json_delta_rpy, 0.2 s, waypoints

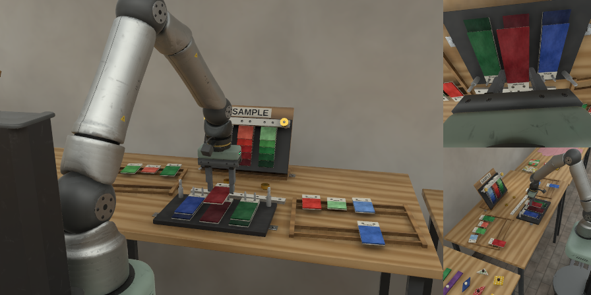R 505 -128 75, 8 -1 -100, -1 100 -1, 51. Base. Camera -618 -448 533, 92 26 -28, 27 -96 -1

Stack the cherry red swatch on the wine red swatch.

{"arm": {"position": {"x": 0.8, "y": 4.2, "z": -1.5}, "rotation": {"roll": 0.2, "pitch": 0.0, "yaw": 0.0}, "grip": 0.42}, "base": {"forward": 0.0, "left": 0.2, "turn_left": 0.0}}
